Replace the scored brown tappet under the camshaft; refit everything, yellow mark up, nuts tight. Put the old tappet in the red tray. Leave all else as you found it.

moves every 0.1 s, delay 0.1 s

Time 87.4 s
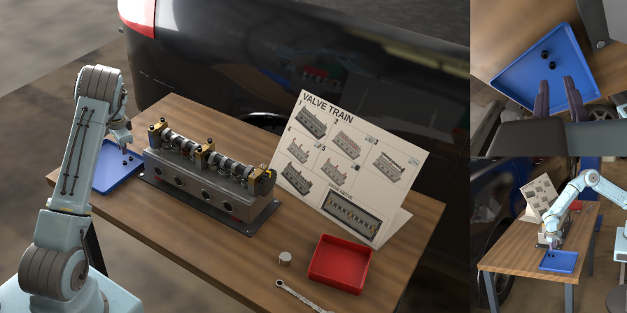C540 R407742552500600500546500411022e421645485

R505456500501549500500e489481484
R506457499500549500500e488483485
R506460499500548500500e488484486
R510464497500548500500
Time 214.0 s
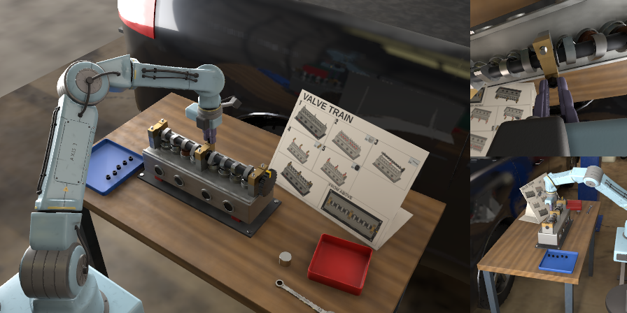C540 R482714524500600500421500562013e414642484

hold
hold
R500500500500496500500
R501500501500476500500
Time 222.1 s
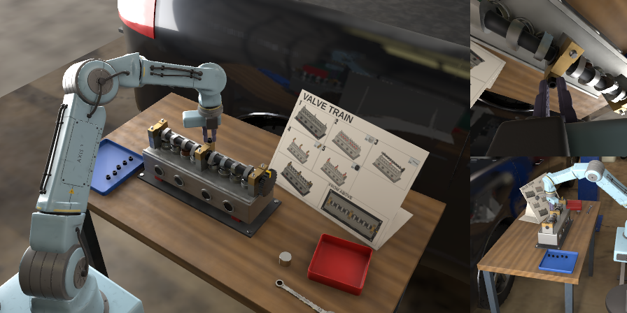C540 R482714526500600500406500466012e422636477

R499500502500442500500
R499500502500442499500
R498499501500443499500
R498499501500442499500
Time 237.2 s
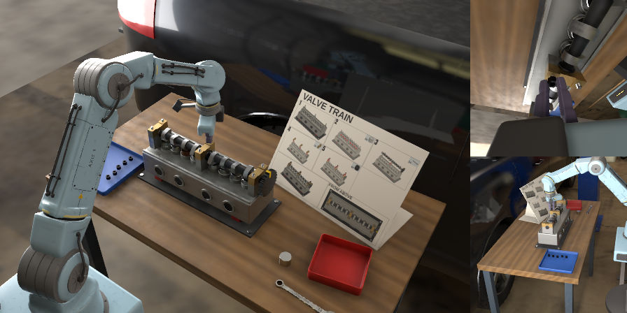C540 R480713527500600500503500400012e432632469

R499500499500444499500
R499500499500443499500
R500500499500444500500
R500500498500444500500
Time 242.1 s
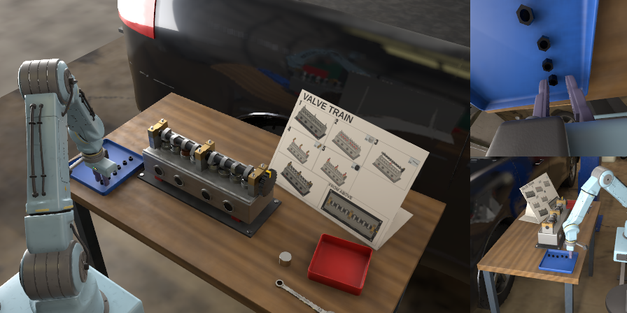C540 R392755527500600500582500442025e395638480

R509455504
R517452508
R525454512
R532458515
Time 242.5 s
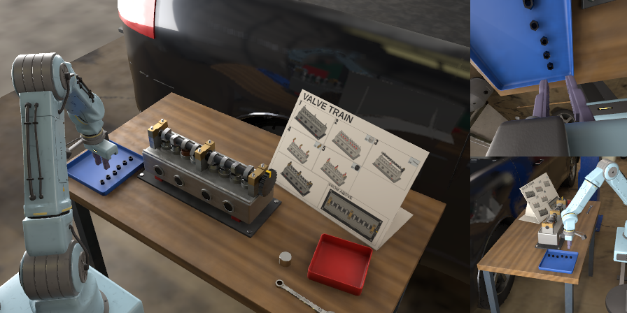C540 R396737529500600500582500442025e398629471

R537464518
R540467519
R542467519
R541468519
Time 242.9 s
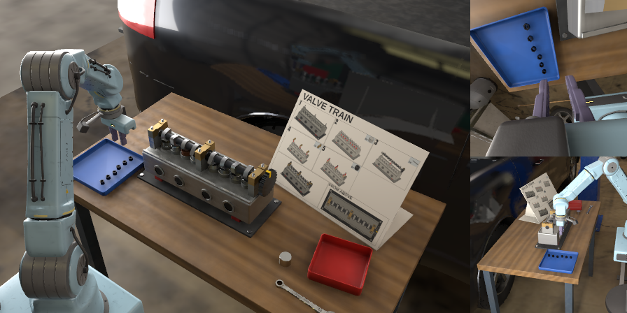C540 R412720537500600500582500442025e406626467

R542469520
R542473520
R537489517
R526515512
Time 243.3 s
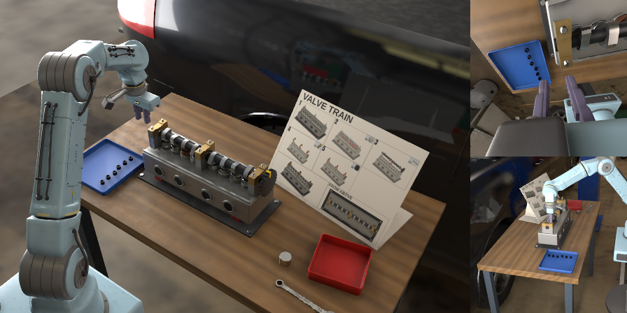C540 R432706546500600500582500442025e415630471

R513526507
R504520502
R501509500
R500503500
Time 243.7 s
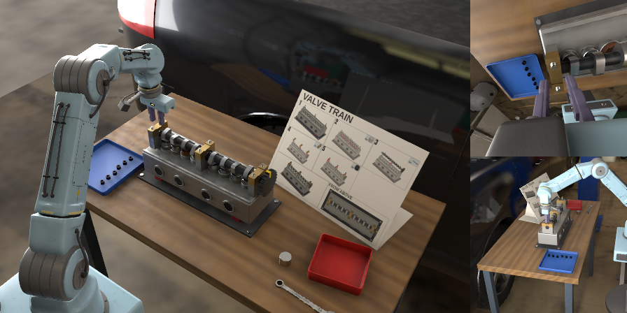C540 R437714548500600500582500443025e418633475

hold
hold
R500500500
hold
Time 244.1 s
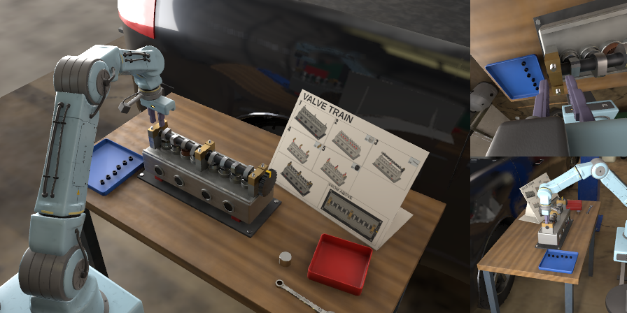C540 R437715548500600500582500442025e418633475

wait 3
R500506499
R500511499
R500508499
hold
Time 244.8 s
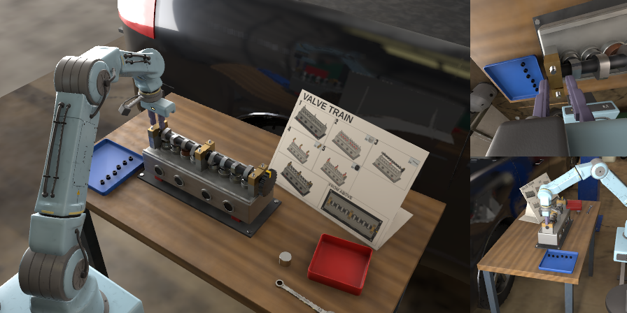C540 R437717548500600500582500442025e418634475

hold
hold
R500500500500500500475
hold
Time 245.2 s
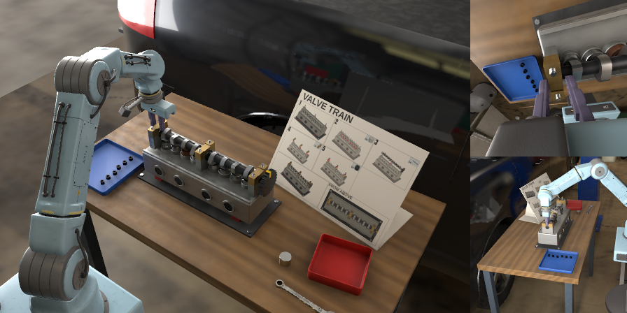C540 R437717548500600500582500442024e418634475

hold
hold
hold
hold
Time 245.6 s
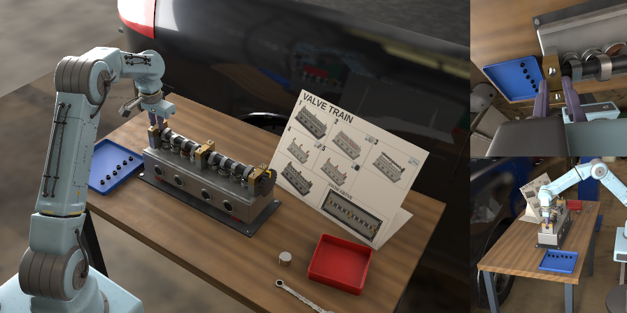C540 R437717548500600500582500442019e418634475

R500499501
R500490501
R500481500500500500500
R500477500
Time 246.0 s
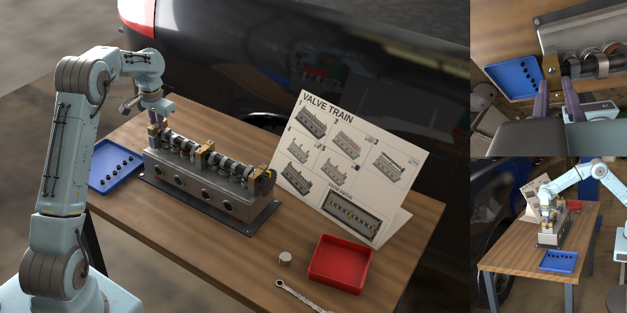C540 R437715548500600500582500442019e418634475

R501480500
R501488500
R500496500
hold
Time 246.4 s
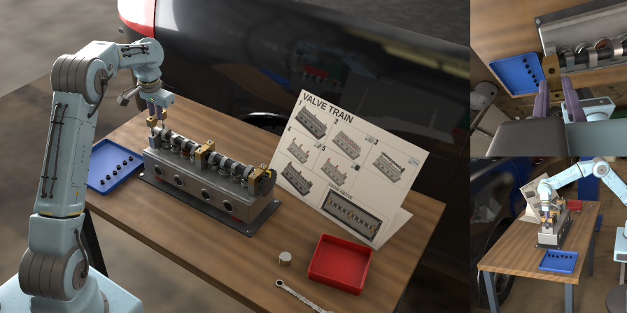C540 R438708548500600500582500442019e417631473

hold
R494491501
R486486503
R474503506
R464527508
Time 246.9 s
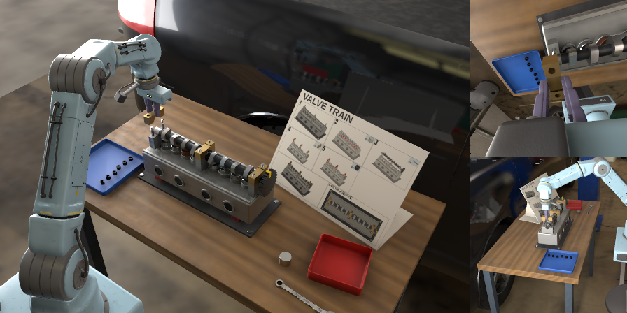C540 R433705549500600501582500442019e415631473

R459540510
R460539509
R459540509
R460541509
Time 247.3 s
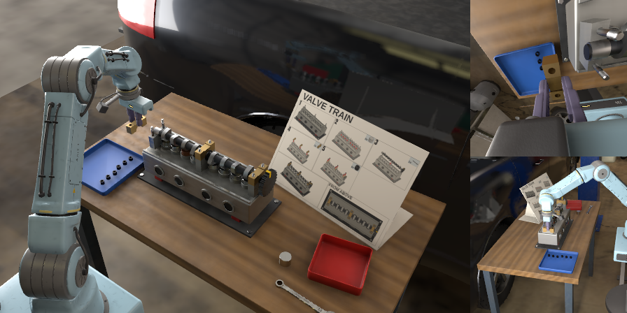C540 R418719552500600500582500442019e409635478

R464544508
R471547507
R482545504
R491540502
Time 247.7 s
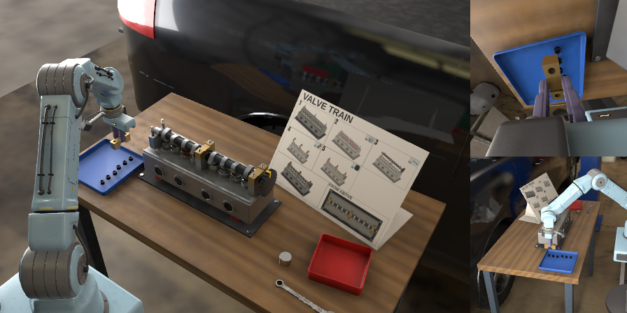C540 R402741556500600500582500442019e401647488

R497532501
R499524500
R500513499
hold
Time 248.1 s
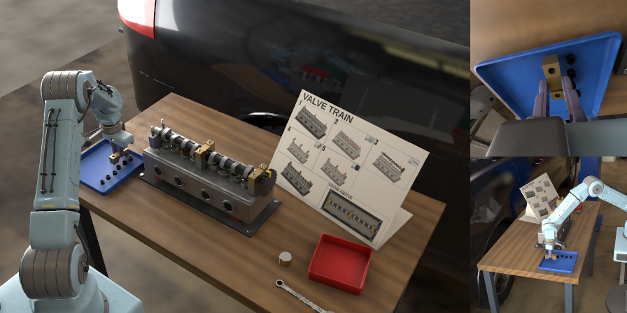C540 R400754557500600500582500442019e400652492

hold
R500501500500500500510
R500501500500500500506
hold
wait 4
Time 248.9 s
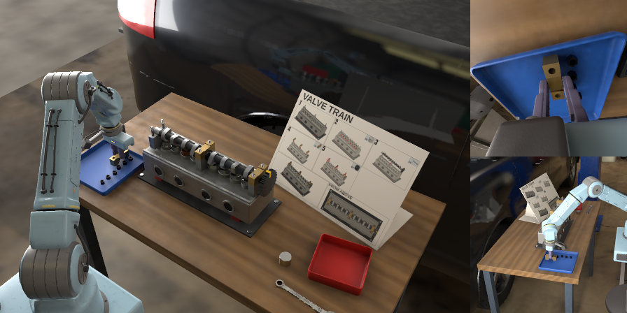C540 R400754556500600500582500442025e400652492

hold
R500497500
R499491501
R499478501
R500461500
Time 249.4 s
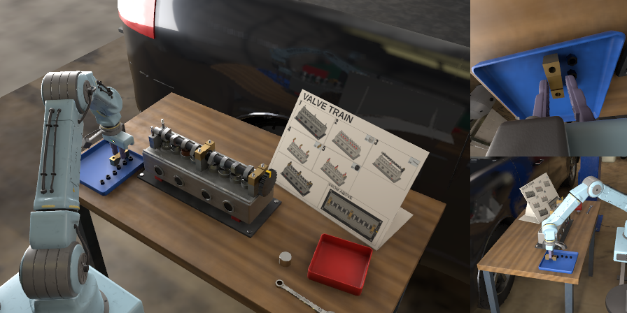C540 R400751557500600500582500442025e400650491

R503447499500503500500
R508442496500507500500
R519443492500514500500
R531448486500523500500
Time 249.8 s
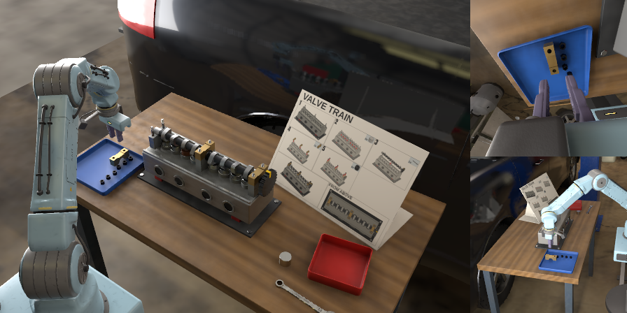C540 R403728556500600500577500436025e401638481

R541459481500530500500
R549470477500537500500
R556480474500542501500
R559489472500543501500
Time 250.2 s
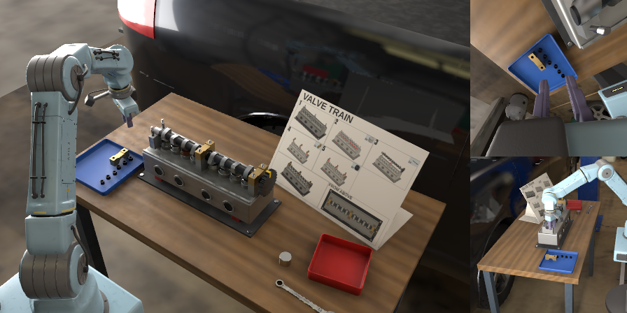C540 R422712547501600501537500407025e406629471

R560493471499544500500
R559494470499544500500
R560494470500544500500
R560494468500544500500
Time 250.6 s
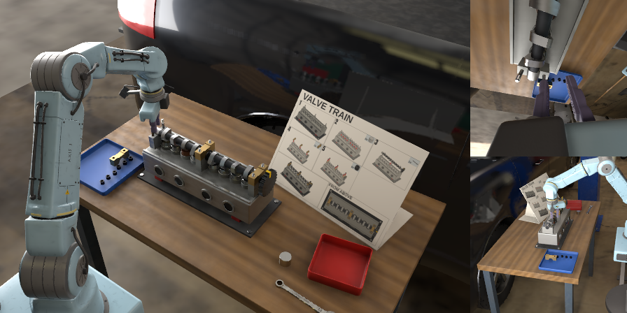C540 R444709536500600500480500402025e411627468

R560494467500544500500
R559494467500544500500e514502500
R559494467500544500500
R557494468500543500500
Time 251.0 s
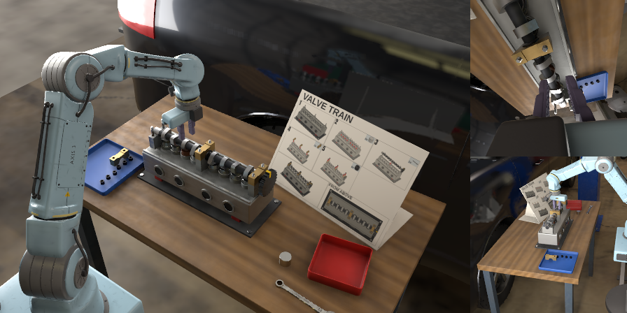C540 R471706521500600500423500436025e418626466

R557494466500544500500
R556494465500544499500
R555494465500544499500
R554494466500544500500
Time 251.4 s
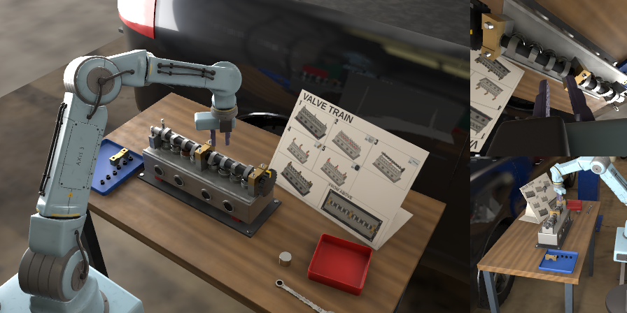C540 R495704506500600500400500498025e427630468

R548503470500539500500
R535518478500529499500
R520523487500517499500
R508518495
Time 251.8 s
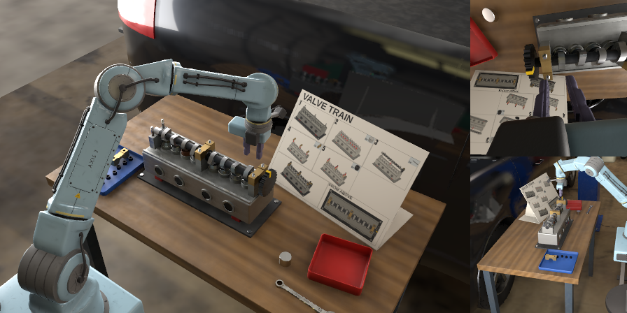C540 R516707493500600500417500555025e440638472

R502509499500501500500
hold
hold
hold
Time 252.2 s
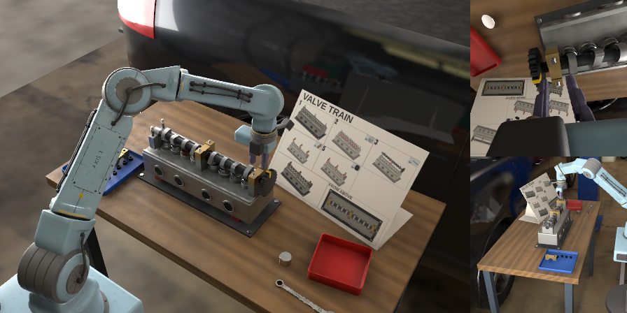C540 R518710492500600500418500558025e441640473

hold
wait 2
R499507500
R499514500
R499517500
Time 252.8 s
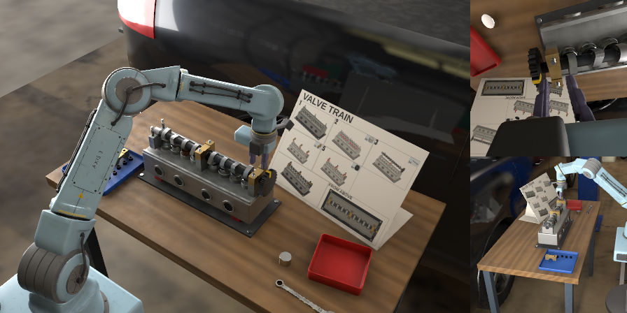C540 R517711492500600500418500558025e441640473

R499515501
R499509501
hold
hold
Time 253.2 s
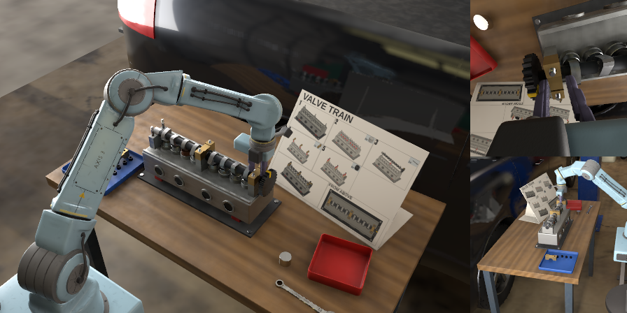C540 R517717492500600500418500558025e441642475

hold
R500500500500500500475
hold
hold
hold
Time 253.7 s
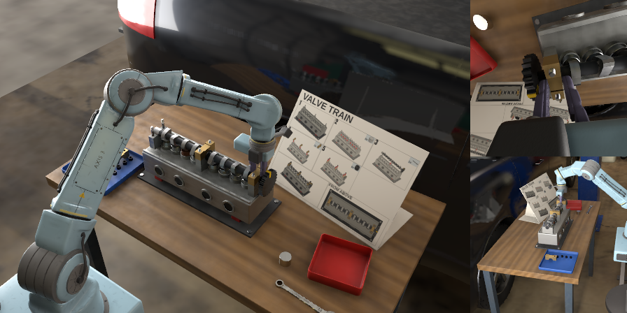C540 R517717492500600500418500558020e441642475

hold
hold
R500499500
R500491500
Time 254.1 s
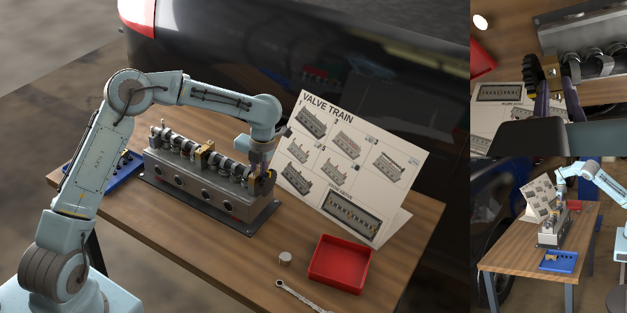C540 R517717492500600500418500558019e441642475

R500481500
R499477500
R499480500
R500488500
